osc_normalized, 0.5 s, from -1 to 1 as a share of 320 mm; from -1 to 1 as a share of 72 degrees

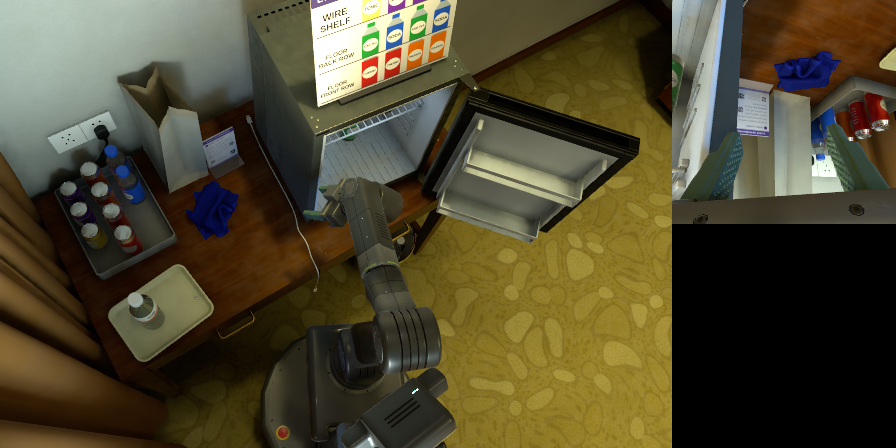R 415 104 1065, 36 57 -74, -84 54 0, 66. Base. Camera -166 204 2343, 38 -10 -92, -6 -99 9

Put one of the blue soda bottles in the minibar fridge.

[0.046, 0.422, -0.057, -0.082, 0.060, -0.109, -0.20, 0.000, 0.000, 0.000]
